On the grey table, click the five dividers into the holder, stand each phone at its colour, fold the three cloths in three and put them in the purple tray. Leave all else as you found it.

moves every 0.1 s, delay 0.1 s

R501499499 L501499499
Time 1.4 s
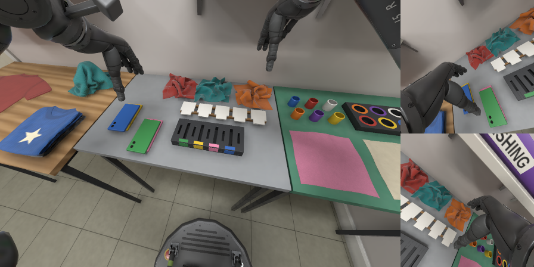C554 R543545345500600500511500599096t515488623i521606624m504606625r487607622l472604602e596536281 L452552329500600500489500401096t515512623i521394624m504394625r487393622l472396602e382537278 E506540

E496490
E488465
E476431
E465402
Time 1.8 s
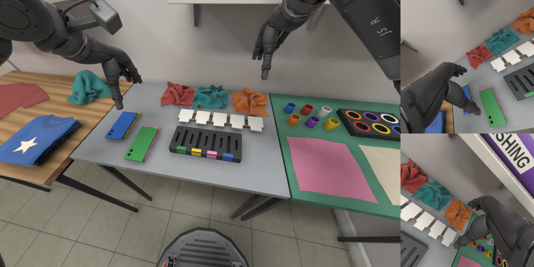C550 R540546345500600500508500600096t515488623i521606624m504606625r487607622l472604602e595538282 L449554327500600500492500400096t515512623i521394624m504394625r487393622l472396602e381539274 E504535

E459386
E460388
E468409
E480443
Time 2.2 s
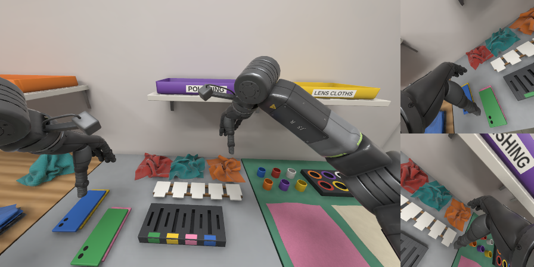C523 R520557347500600500492500600096t515488623i521606624m504606625r487607622l472604602e585549294 L434565314500600500508500400096t515512623i521394624m504394625r487393622l472396602e375549251 E495508

hold
hold
hold
hold
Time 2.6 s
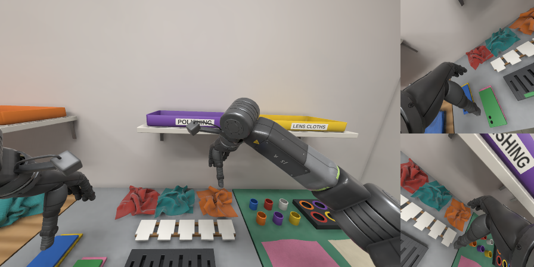C515 R515560348500600500487500599096t515488623i521606624m504606625r487607622l472604602e581552298 L430568311500600500513500401096t515512623i521394624m504394625r487393622l472396602e374553245 E492500

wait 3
Li499500500m500507500r500502500
Li497500500m500533494r500520501l501508504
Li495500500m501555473r501551487l503537506
Li495500500m502551457r502562458l507561486
Lm502528461r502542447l506553460
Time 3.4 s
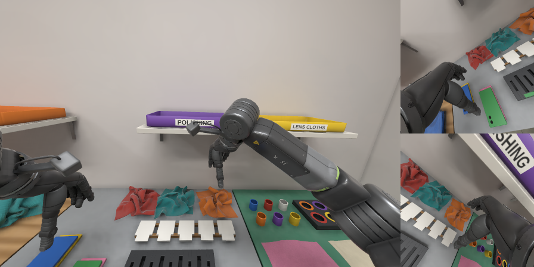C515 R515560348500600500487500599096t515488623i521606624m504606625r487607622l472604602e581552298 L430568311500600500513500401079t515512623i517395624m505440609r488432616l474421609e374553245 E492500

Lr502515462l505527456
Lm500503492l501504474
Lm500500494l500500491
Lr500500498
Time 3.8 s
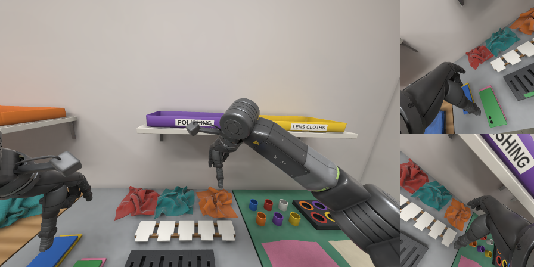C515 R515560348500600500487500599096t515488623i521606624m504606625r487607622l472604602e581552298 L430568311500600500513500401071t515512623i515395624m506457579r490460570l479462565e374553245 E492500

Lr500500498l500500498
Lr500500498l500500498
Lr500500498
Ll500500498
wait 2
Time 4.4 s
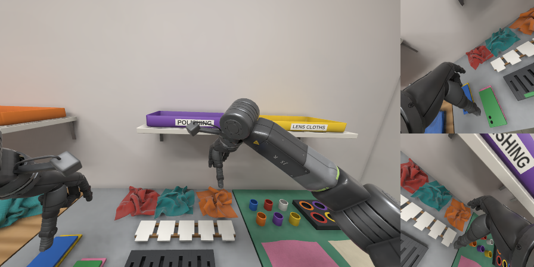C515 R515560348500600500487500599096t515488623i521606624m504606625r487607622l472604602e581552298 L430568311500600500513500401072t515512623i515395624m506456574r490460566l479461560e374553245 E492500

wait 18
R501500496500498500500 L501500499500503499500t500495502i500511502
R502502492500496500500 L501502499499506498500t500489502i500517502
R504504489500494500500 L501505500499509498500t500489501i500516501
R505505487500493500500 L503507500498511497500t500488500i500510500
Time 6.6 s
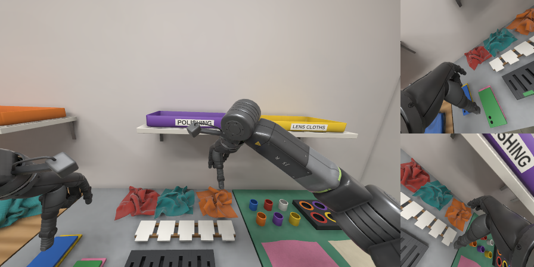C515 R515561346500600500483500599096t515488623i521606624m504606625r487607622l472604602e584553298 L430569311502600499507499400057t515505625i515408626m506456574r490460566l479461560e373554244 E492500

R505506485500491500500 L503508500498513496500t500490500i500504500
R505507483500490500500 L503508500498514495500t500497500i500504500
R505508482500490500500 L502509500498515495500t500484500i501519498m500500498r500499498l500499498
R505507483500490501500 L503509501497515496500t500497500i500501500m500501500r500499500l500499500
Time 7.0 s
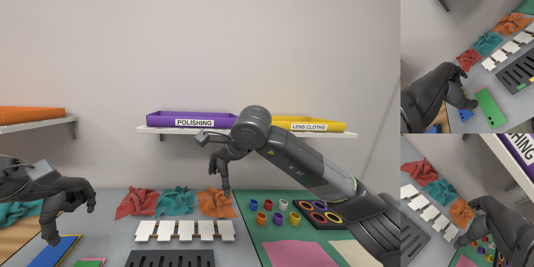C515 R517565340500600500470500595096t515488623i521606624m504606625r487607622l472604602e590557296 L431573311507600495487496401044t515495625i515416626m506456574r490460566l479461560e371559241 E492500

R505507483500490501500 L503509501497515496500t500487499i500508499m500500499r500500499l500500499
R506507483500490500500 L503509501498515495500t500504499i500490500m500500501r500500501l500500501
R505508482500490500500 L503510500498514495500i500493500
R505507482500490500500 L503510500497515496500
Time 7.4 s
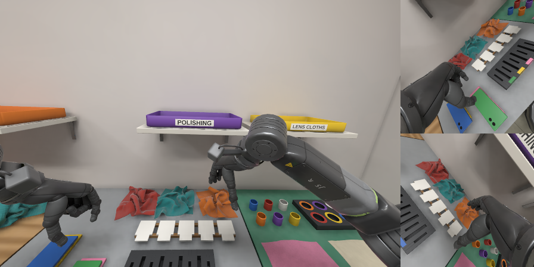C515 R519568333500600501456499590096t515488623i521606624m504606625r487607622l472604602e596561293 L432577312512599489465494407033t515487624i515420625m506456574r490460565l478461559e371562241 E492500

R506507483499490500500 L503509500497515496500t500503500
R506507484499490500500 L503509501498515495500
R505507483500490500500 L503510501498515495500e503505506
R505507482500490500500 L503509501498515495500
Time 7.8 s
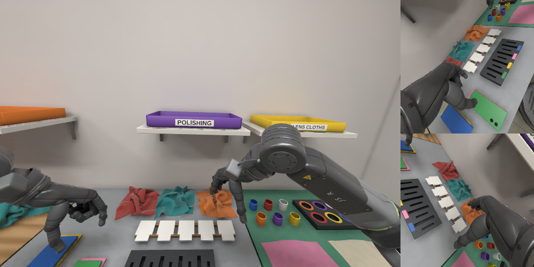C515 R521572326500600500443500582096t515488623i521606624m504606625r487607622l472604602e601564290 L433582312515597482444493417041t515492624i515415625m506456574r490460566l478461560e372565243 E492500

R505507482500490500500 L503509500497514496500
R505508483500490500500 L503510500497515496500
R505507483500490500500 L503509501498515496500
R505508483499490500500 L503509501498515496500
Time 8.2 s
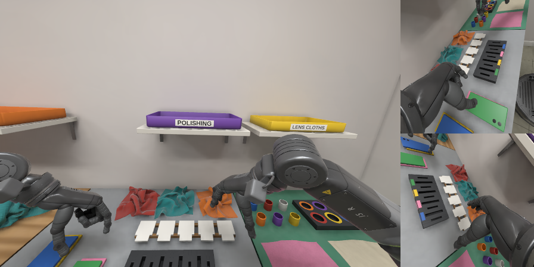C515 R522575320500600501433499574096t515488623i521606624m504606625r487607622l472604602e605567288 L434586313517595475429494430041t515492624i515415625m506456574r490460566l478461560e373568246 E492500

R505507483499490500500 L503509501497515496500
R505507483500490500500 L504510500497514495500
R505507484500491500500 L504509500498513496500
R504506486500492500500 L503507500498512497500
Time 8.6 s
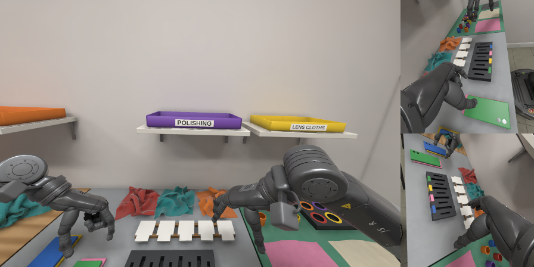C515 R524579312500600500422500563096t515488623i521606624m504606625r487607622l472604602e609570284 L436590313517593468415497448041t515492624i515415625m506456574r490460566l478461560e377571252 E492500

R503504488500493500500 L502505500498510497500
R502503491500495500500 L501504500499507498500
L501502500500504499500
R501499498
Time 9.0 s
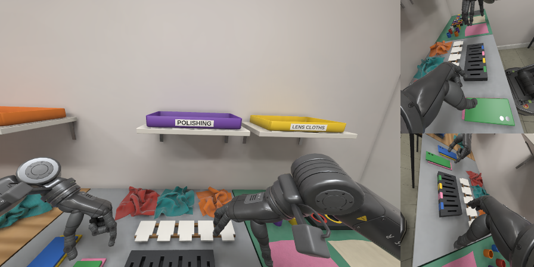C515 R525581308500600501416500555096t515488623i521606624m504606625r487607622l472604602e612572281 L436593313515592463408500461041t515492624i515415625m506456574r490460566l478461560e380574256 E492500

R501499499
hold
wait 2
L500498498
R500498498
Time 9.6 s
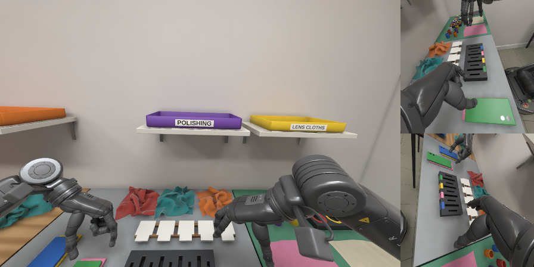C515 R526581307500600500416500555096t515488623i521606624m504606625r487607622l472604602e612572281 L436594313515592463407500462041t515492624i515415625m506456574r490460566l478461560e380574256 E492500

hold
hold
hold
B501502496
B505509484
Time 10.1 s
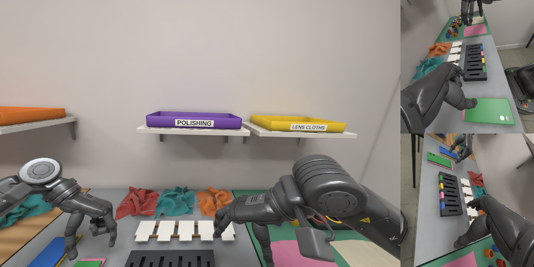C515 R525581307500600500416500555096t515488623i521606624m504606625r487607622l472604602e612572281 L436593313515592463407500462041t515492624i515415625m506456574r490460566l478461560e380574256 E492500

R500499500 B511518467
L498500500 B517526451
B521532441
B522535436
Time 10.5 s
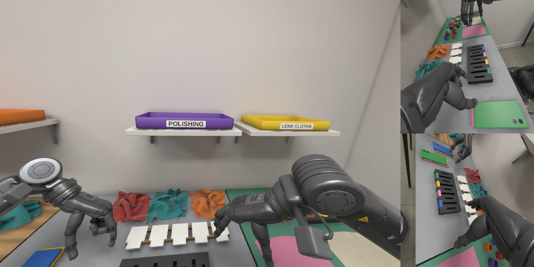C514 R525581308500600500416500555096t515488623i521606624m504606625r487607622l472604602e611572282 L436593314515592463407500462041t515492624i515415625m506456574r490460566l478461560e379574257 E492500

B522534436
L501497498500500500500 B521531440
B517527449
B512520463
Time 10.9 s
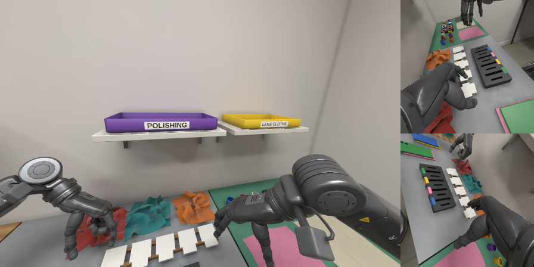C515 R526581307500600500416500555096t515488623i521606624m504606625r487607622l472604602e613572281 L436593313515591463407500462041t515492624i515415625m506456574r490460566l478461560e380574256 E492500

B506510480
hold
L503498498
hold
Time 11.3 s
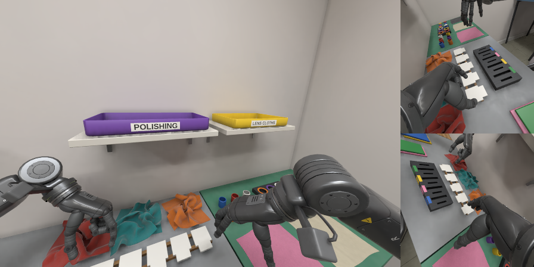C515 R526581307500600500416500555096t515488623i521606624m504606625r487607622l472604602e614572280 L437593313515591462407500462041t515492624i515415625m506456574r490460566l478461560e381574256 E492500

hold
hold
hold
hold
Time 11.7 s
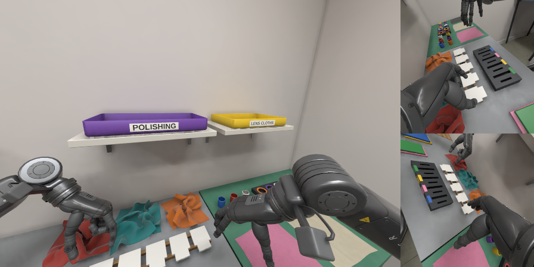C515 R526581307500600500416500555096t515488623i521606624m504606625r487607622l472604602e612572281 L436593313515591462407500462041t515492624i515415625m506456574r490460566l478461560e380574256 E492500

hold
E502508
E510531
E520564
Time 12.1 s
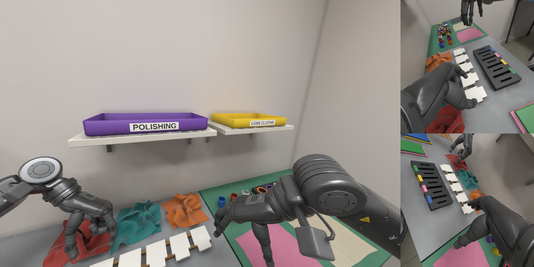C515 R526581307500600500416500555096t515488623i521606624m504606625r487607622l472604602e612572281 L436593313515591462407500462041t515492624i515415625m506456574r490460566l478461560e380574256 E492500

E530595
E535615
E536618
E531602
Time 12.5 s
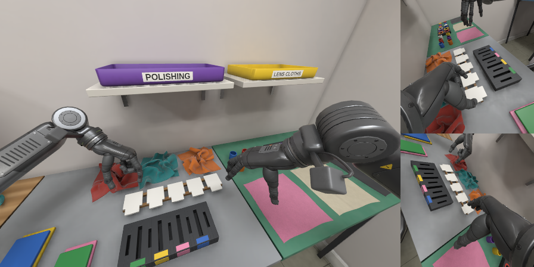C535 R534573305500600500423500563096t515488623i521606624m504606625r487607622l472604602e617563269 L446585320511591461404500472041t515492624i515415625m506456574r490460566l478461560e384565269 E498520

E522571
hold
hold
hold
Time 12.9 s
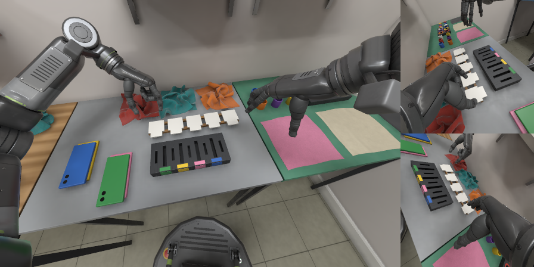C556 R542565304500600500430500571096t515488623i521606624m504606625r487607622l472604602e622556260 L456577329507591460401500483041t515492624i515415625m506456574r490460566l478461560e389558285 E505541

hold
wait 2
L500500499
L500502499
L500506499
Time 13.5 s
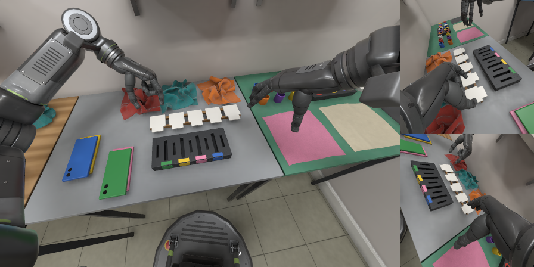C557 R543565304500600500430500572096t515488623i521606624m504606625r487607622l472604602e622555259 L457577329507591460401500483041t515492624i515415625m506456574r490460566l478461560e389557286 E505542

L500510499
L500513499
L500514499
L499516499
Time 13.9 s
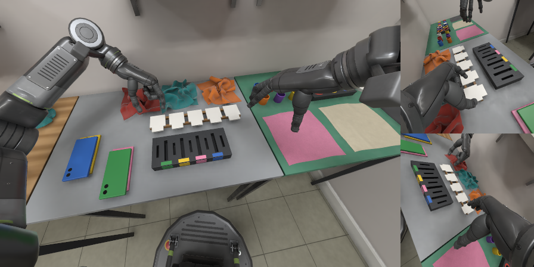C557 R543565304500600500430500572096t515488623i521606624m504606625r487607622l472604602e622555259 L457583329507591460401500483041t515492624i515415625m506456574r490460566l478461560e389560285 E505542

L499517499
L500517499
L500515499
L500513499
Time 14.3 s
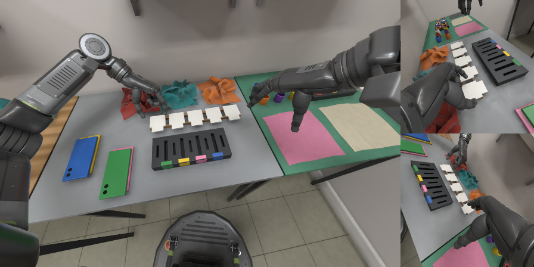C557 R543565304500600500430500572096t515488623i521606624m504606625r487607622l472604602e622555259 L457590329507591460401500483041t515492624i515415625m506456574r490460566l478461560e389563284 E505542

L500511499
L500508499
hold
hold
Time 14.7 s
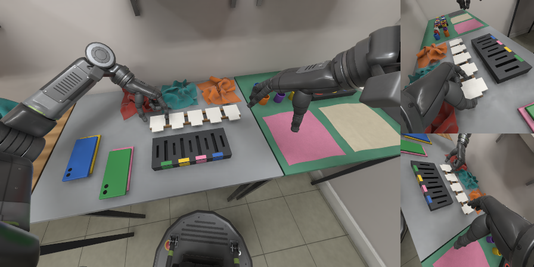C557 R543565304500600500430500572096t515488623i521606624m504606625r487607622l472604602e622555259 L457594329507591460401500483041t515492624i515415625m506456574r490460566l478461560e388565284 E505542

L500499499
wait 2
L500501499
L500503499
L500504500
L500504500
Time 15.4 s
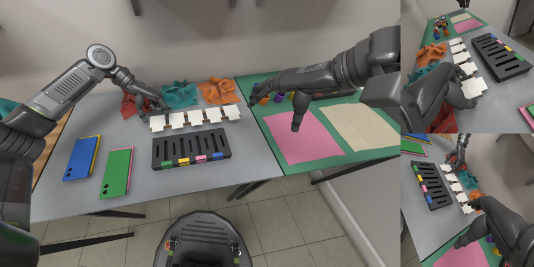C557 R543565304500600500430500572096t515488623i521606624m504606625r487607622l472604602e622555259 L457596329507591460401500483041t515492624i515415625m506456574r490460566l478461560e388566283 E505542

L500504499
L500504499
L500502499
hold
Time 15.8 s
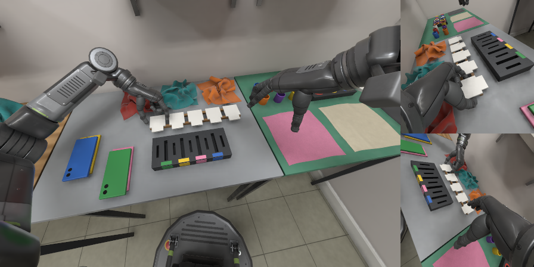C557 R543565304500600500430500572096t515488623i521606624m504606625r487607622l472604602e622555259 L457598329507591460401500483041t515492624i515415625m506456574r490460566l478461560e388566283 E505542

hold
L501499499t500496500i500503500
L502499499t500494500i500505500
Li500505500
Lt500501500i500501500
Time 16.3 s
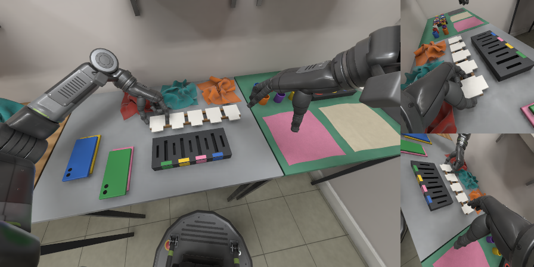C557 R543565304500600500430500572096t515488623i521606624m504606625r487607622l472604602e622555259 L457598329507591460401500483037t515489624i515417625m506456574r490460566l478461560e389567283 E505542

Lt500493500i500508500m500500499r500500499l501500499
Lt501484498i501516498m500500497r500500497l501500497
Lt501477497i502522497
Lm500500497r500500497l501500497
Lt501476496i502522496m500500497r500500497l501500498
